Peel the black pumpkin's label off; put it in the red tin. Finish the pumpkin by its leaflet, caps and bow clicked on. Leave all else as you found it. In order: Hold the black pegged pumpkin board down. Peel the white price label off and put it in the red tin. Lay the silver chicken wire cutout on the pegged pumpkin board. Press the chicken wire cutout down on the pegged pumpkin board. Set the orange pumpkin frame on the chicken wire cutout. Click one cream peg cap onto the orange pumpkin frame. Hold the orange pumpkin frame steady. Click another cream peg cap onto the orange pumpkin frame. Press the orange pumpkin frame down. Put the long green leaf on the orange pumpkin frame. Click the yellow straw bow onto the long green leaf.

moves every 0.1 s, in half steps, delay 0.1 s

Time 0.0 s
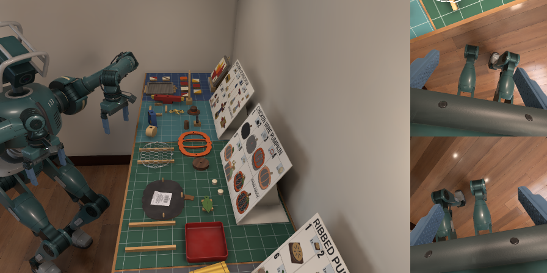C533 R372678457501600501457501410110e313636413 L412673531499600500457499410110e412629606

hold
B503499502
B512498506
B524497512
B536495517
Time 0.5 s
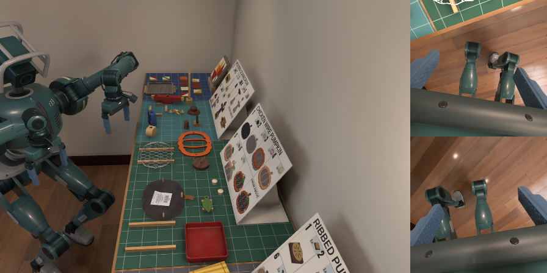C533 R375677456501600500458501409110e315636412 L414673531500600499458499409110e413629605

B546494523
B554493527
B560492530
B564492532
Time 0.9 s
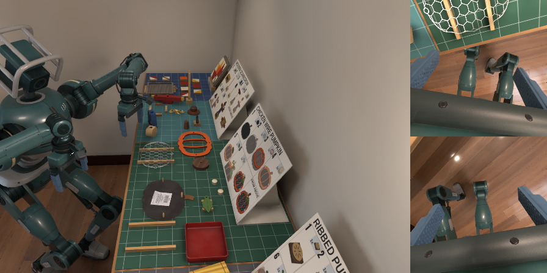C533 R395678451501600501463501407110e339636403 L429673528500600500464499407110e424629602

B566492534
B566492534
B563492532
B558492529
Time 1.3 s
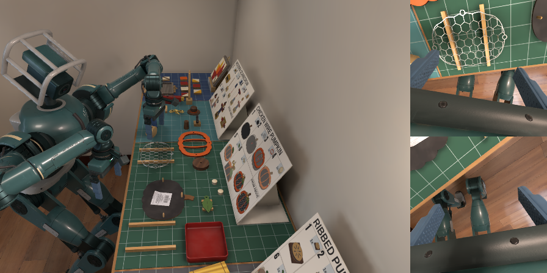C533 R431678444500600501473501404110e376636392 L457673525499600499474499403110e441629598

B550493525
B542494521
B532496516
B520497510
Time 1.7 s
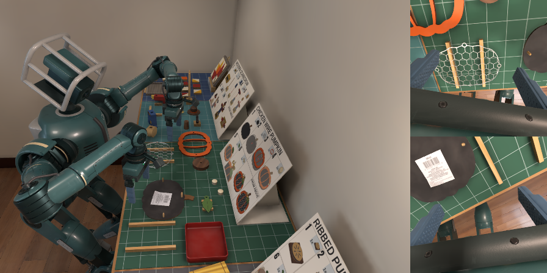C533 R455678442500600501480501402110e406636385 L475673524499600499481499402110e455629596

B508499504
hold
hold
hold
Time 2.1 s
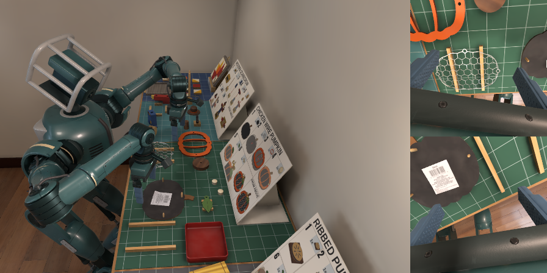C533 R459678442500600501482501402110e413636384 L478673524499600499482499402110e459629596

hold
hold
R518514499500494500460 L488508474491488498460
R539532499500486500460 L475520449482476495460
R556550498500480500460 L466532425475466493460
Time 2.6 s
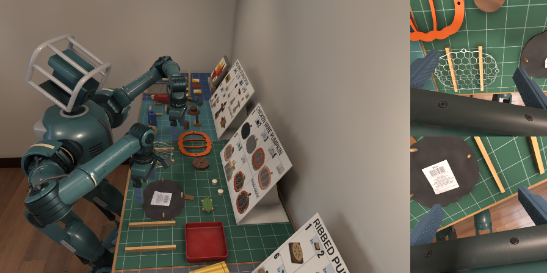C533 R460678442501600501483501401107e414636384 L477673522500600497485497401106e459629596

R564558498500478500460 L460538414468460491460e504494486
R565564496500478500460 L457544410466458491460
R562564497498478501460 L457546410466456491460
R553558497499482498460 L459548410468456491460
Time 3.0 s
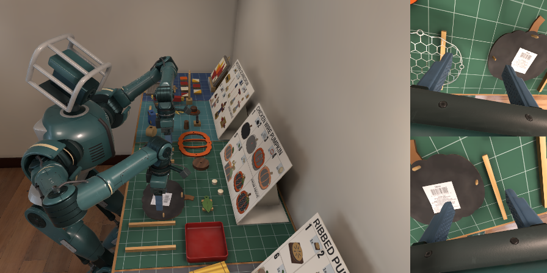C533 R473690441500600501498501400071e422642387 L469681506509597478512477403070e460628592

R541546498499486498460 L459550410468458491460e514476433
R523526500499492498460 L460550414466460491460
R508508500499496498460 L461552418468460491466
R500500500499500498465 L465548429471466494500
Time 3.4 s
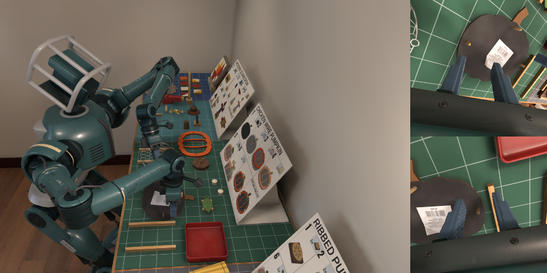C533 R481700441500600500509500400035e427646390 L460692487524589462538456419034e463624579

L473538443477474494500
L487522470487486498500
L495508489
hold
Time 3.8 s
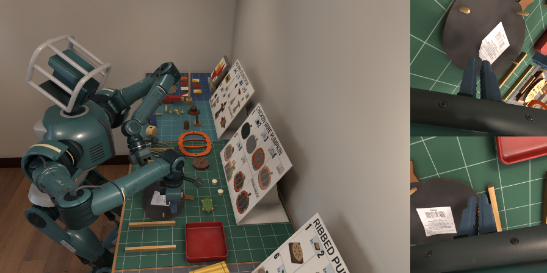C533 R481700440500600500509500400000e427646390 L454700476535582455551443435007e466625562

L500498500499500498500
hold
hold
R501510510e506496507 L508510498501498502500
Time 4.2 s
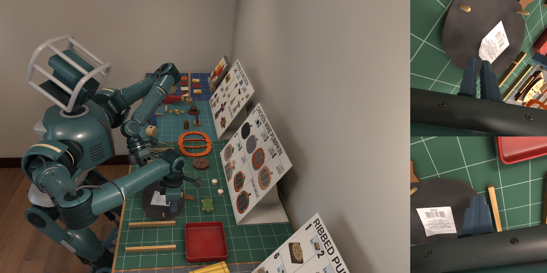C533 R481700441501600500509500400000e427646390 L454700476536582455550442436007e466625562

R499522519e511500509 L513522496
R498534528e516506512 L519530492501496502500
R496538530 L519532492501496502500
R497534524 L516524491
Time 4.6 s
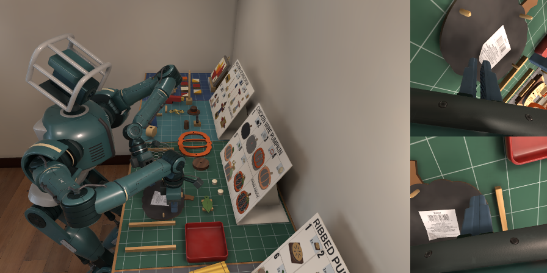C533 R481704444500600500509500400000e429646391 L457704475535582456552443436007e468627560

R498528515 L512516492500498500500
R500520506 L510508491
R501514502 L508504491
R500510500
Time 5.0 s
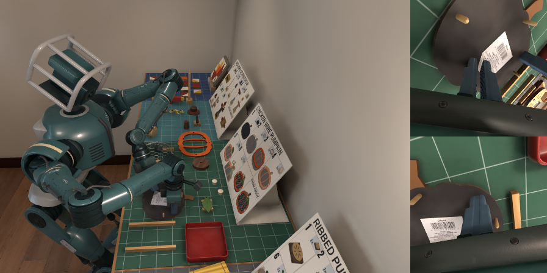C533 R481710448501600500508500400000e431648393 L460708473536582456553443437007e469630558

L502502499
L500502500500500500493
hold
hold
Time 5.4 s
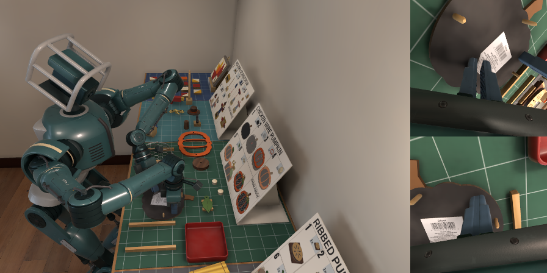C533 R481710448501600500509500400000e431649393 L460708473536582456553443437005e469630558

L502500499
hold
hold
L502498499e495492497
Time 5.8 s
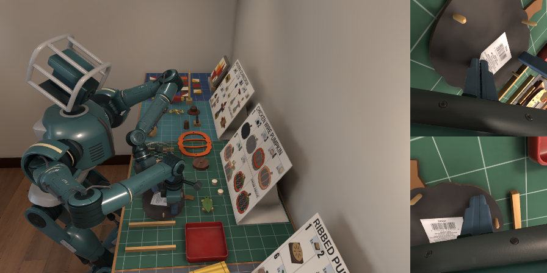C533 R481710448501600500509500400000e431649393 L460708473536582456553443438000e469630558

L501494498
L501492498
L501486498
L501480498
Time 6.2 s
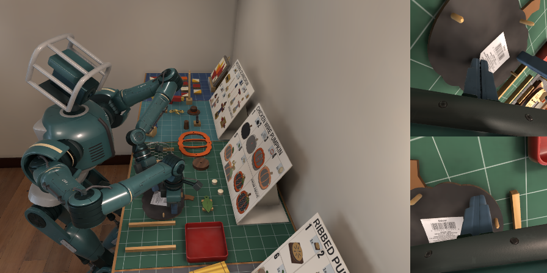C533 R481710448501600500509500400000e431649393 L460707472536582456554443438000e469629558

L503476495
L505466494
L507460494
L507460494
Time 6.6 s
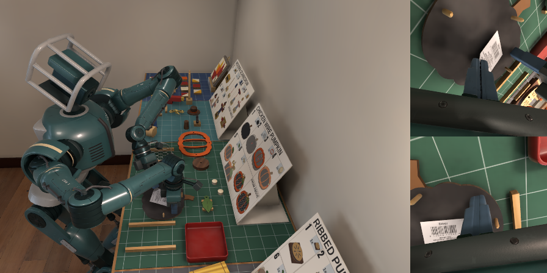C533 R481710448501600500509500400000e431649393 L461702472536582456553443437000e467626559

L505470496
L503482497
hold
hold
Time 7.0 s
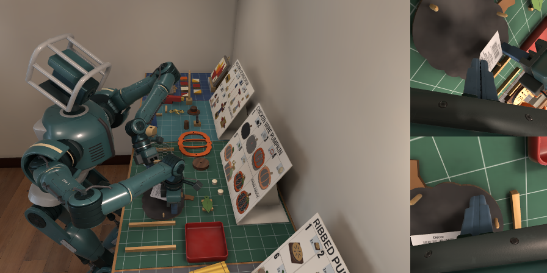C533 R481710448501600500509500400000e431649393 L461695471536582456553443437000e466624561

hold
R503492495
R505474488
R502452479500502500500
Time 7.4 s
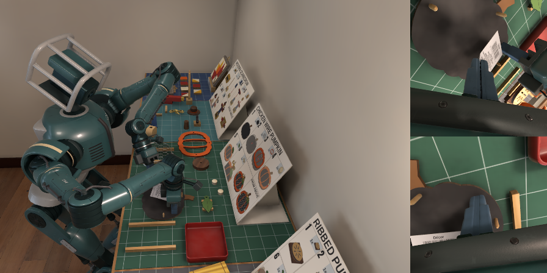C533 R481709447500600500509500400000e431649393 L461695471536582456553443437000e466624561

R492442471500508500500 L503500497
R467446458500514500500 L520496482500504500500
R445456447500520500500 L539492462498510499500e505508488
R432464439500526500500 L558492441498514499500e508516479
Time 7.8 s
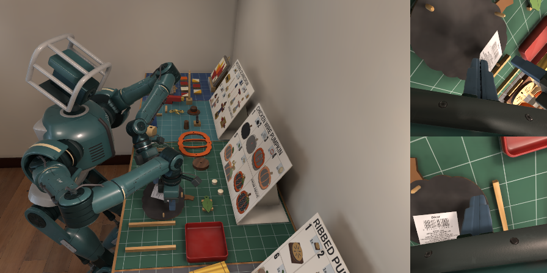C533 R478699441500600500503500400000e426645389 L463695469536582456553443437000e466624560

R425468436501528502500e416498449 L571492429497516497500
R422472433501528502500e411504453 L576496426497518497500
R422476433501528502500e408512456 L578498423495518497500
R422480433500530500500 L578502423495518497500
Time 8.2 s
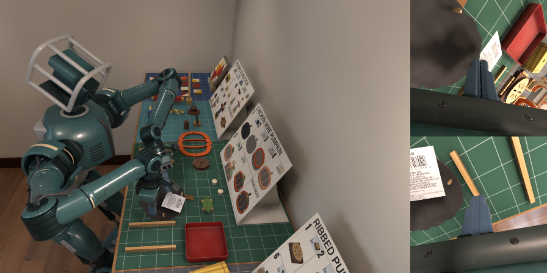C533 R463692428501600500484500401000e408645378 L477693455531581450544441432000e468629554

R423482435500530500500 L578504423494518495500
R431486443499524502500 L576508424496518495500
R447492455499518502500 L572510427497518497500
R471498473499512502500 L564512435495516497500
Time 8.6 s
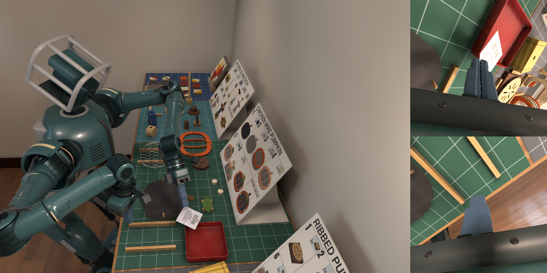C533 R447688416501600500465501406000e389651372 L493694438526579444534438429000e471640543

R491500490 L550512450495512497500
L527508471
L510504491499502498500
hold
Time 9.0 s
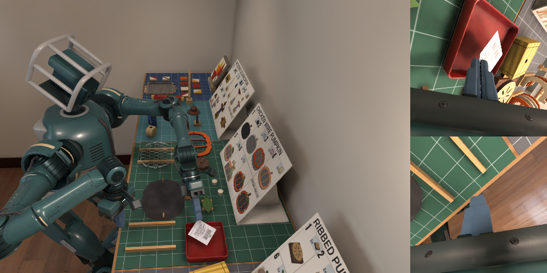C533 R443688412500600500460500408000e385653371 L503696427522577440527436428000e471650533

L500500500
R500500500 L500502500
L501510498
L505520494
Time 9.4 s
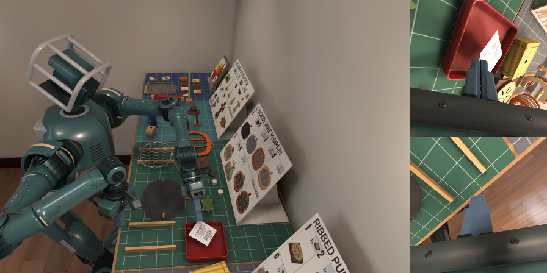C533 R443688412500600500460500408000e385653371 L503696427522577440526436428000e471650533

L508530491
L510534493
L510532493
L509526495500500500512
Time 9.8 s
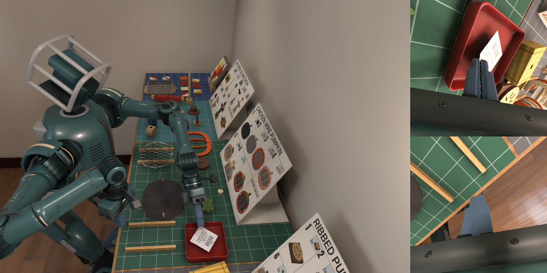C533 R443688412500600500460500408000e385653371 L505702426522577440526436428000e470654531

L503516497
hold
hold
L500496500
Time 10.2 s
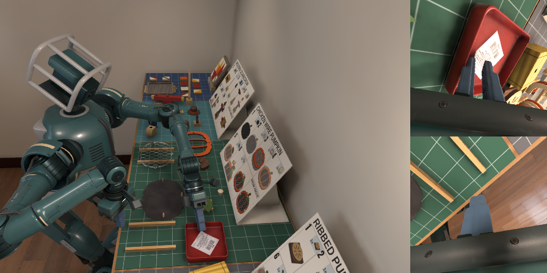C533 R443688412500600500460500408000e385653371 L506705425522577440526436428012e470656529

L498480507
L494462516
L485454534503502503500
L474454553507504508521
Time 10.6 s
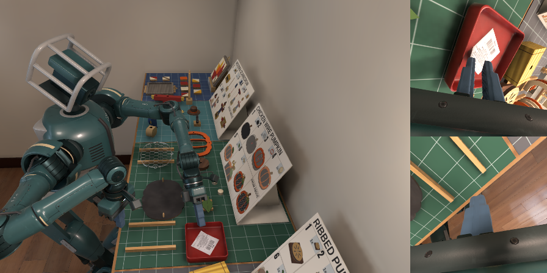C533 R443688412500600500460500408000e385653371 L505700428522577440526436428012e471654531

L460466576510508514500
L448480594513510517500
L441492605516512518500
L440496607518512520500
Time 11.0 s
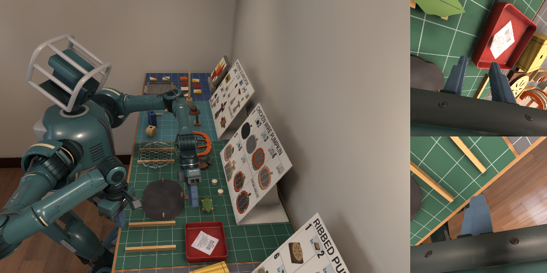C533 R443688412500600500460500408000e385653371 L496694445512583445528444422033e474647546

L441498605519512522500
L441502605519514522500e496490578
L440504607519514522500
L440504609516512520500
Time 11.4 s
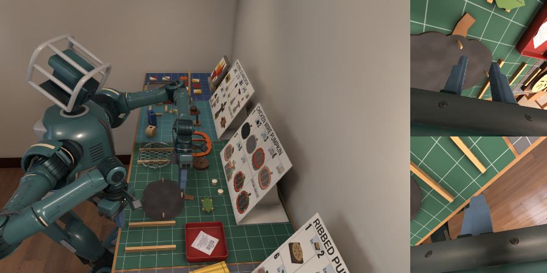C533 R443688412500600500460500408000e385653371 L484694467495590456527459413033e474644563

L440502609516512520500
L440502609519514522500
L440502607519514522500
L438502610519512522500e476504569
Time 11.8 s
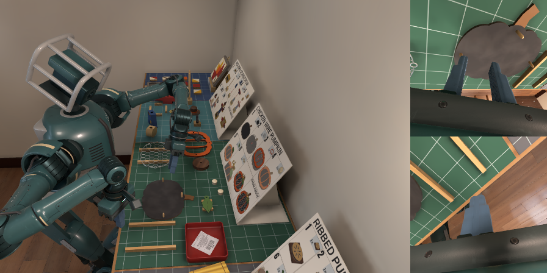C533 R443688412500600500460500408000e385653371 L472694490479593468523473406033e472645580

L440504609519512522500e472502569
L442506607518512520500e471506565
L440510609518514520500e467510566
L442512607516514520500
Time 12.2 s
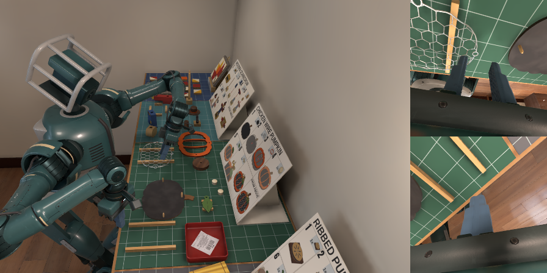C533 R443687412500600500460500408000e385653371 L460695513465592482518488402033e466646595

L450510592516510518500
L461508572513508515500
L479506542509506510500
L492502515
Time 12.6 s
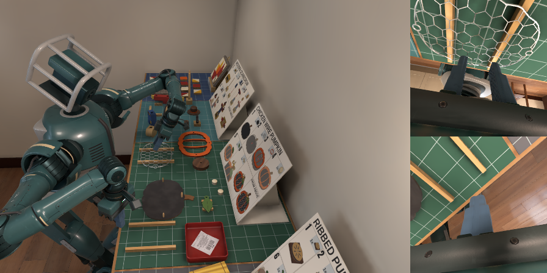C533 R443688412500600500460500408000e385653371 L451697531454589494511499401033e460649606

hold
L500500500500500500500
L500504500
L502516499
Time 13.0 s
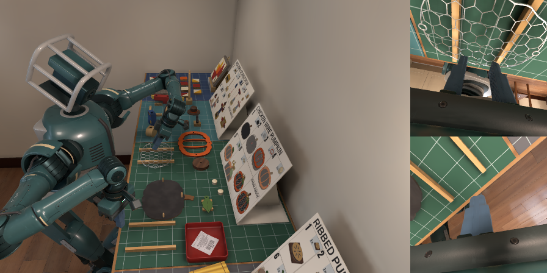C533 R443688412500600500460500408000e385653371 L450697531453588495511500401033e459649607

L502528499
L500538500501500502500
L500540500
L500532500
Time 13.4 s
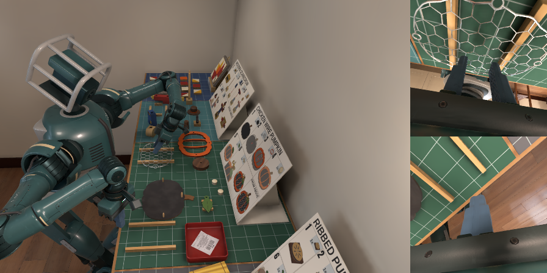C533 R443688412500600500460500408000e385653371 L450703531453588495511500401033e460652607

L502522499
Le500498500
hold
hold
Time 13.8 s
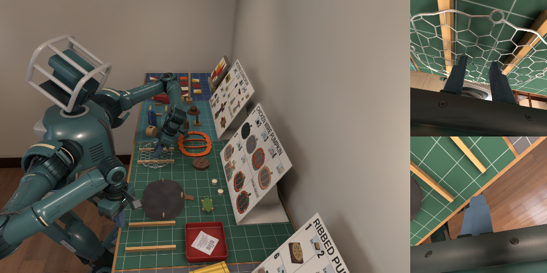C533 R443688412500600500460500408000e385653371 L451707531453588495511500401033e460654607

L500500500500500500467
hold
hold
hold
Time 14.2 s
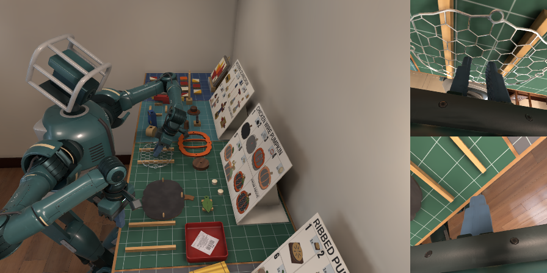C533 R443688412500600500460500408000e385653371 L451707531453588495511500401023e460653607

hold
hold
L500482494
L503464482
L514458454500498500500
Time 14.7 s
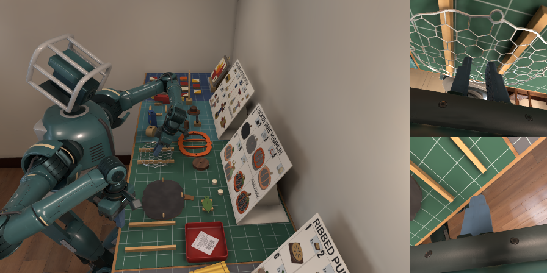C533 R443688412500600500460500408000e385653371 L451704530453588495511500401022e461653607

L520464425
L526476403e547476411
L529486392e545478397
L528494388499498498500e538486395
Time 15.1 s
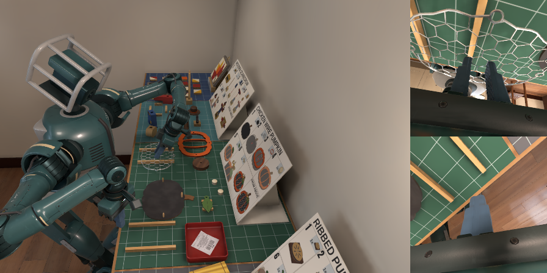C533 R443687412500600500460500408000e385653371 L455698514452588495511501401022e468648593

L530498387e531494393
L530498387e523498393
L530500387498498499500e516502389
L530506387e507508390
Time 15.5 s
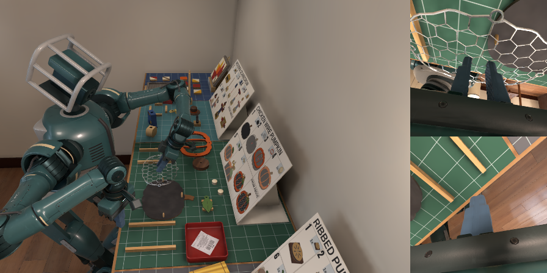C533 R443687412500600500460500408000e385653371 L461697490453588495512501401022e474646570

L529510394e500510392
L525510407499498498500
L520510427
L513508459
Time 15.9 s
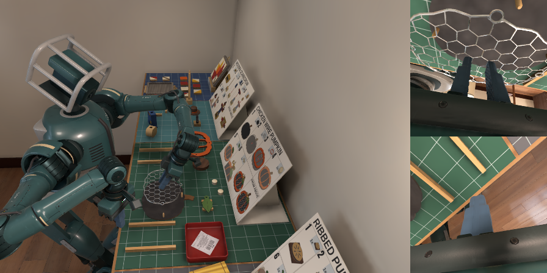C533 R443687412500600500460500408000e385653371 L466698469453588494513501401022e474648547

hold
hold
hold
L500510500
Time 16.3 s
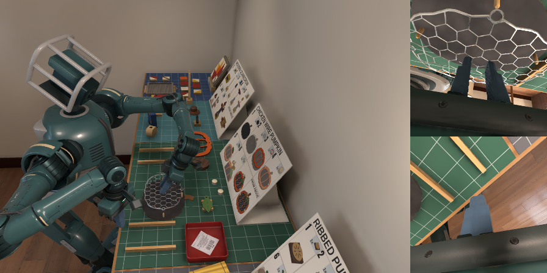C533 R443688412500600500460500408000e385653371 L467699466454588494514500401022e473649541

L500518500
L499522502
L499524502
L500526500
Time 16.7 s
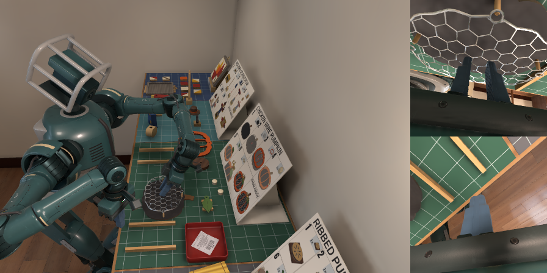C533 R443688412500600500460500408000e385653371 L467703466454588494514500401022e474651542

L502526499
L500522500
L500518500
hold
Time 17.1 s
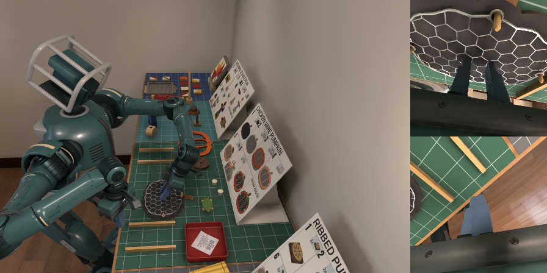C533 R443688412500600500460500408000e385653371 L467708466454588494514500401022e474654542

hold
L500502500
hold
L500502500501500502510
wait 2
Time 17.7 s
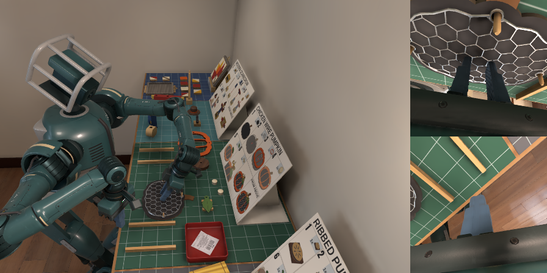C533 R443688412500600500460500408000e385653371 L467708466453588494514500401027e474654542

hold
L500498500
L500482500
L501462502
L506450519499500496500
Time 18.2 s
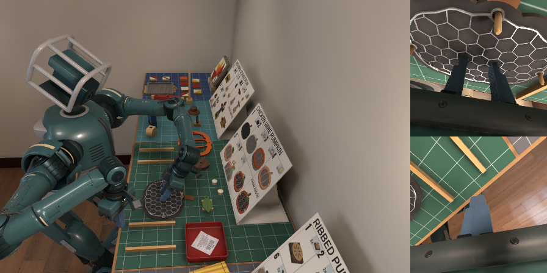C533 R443688412500600500460500408000e385653371 L467707466453588494514500401032e474654541

L510450541500500494540
L518462570501500489540
L523476593502500487540e501466589
L529484608504500484540e496468599
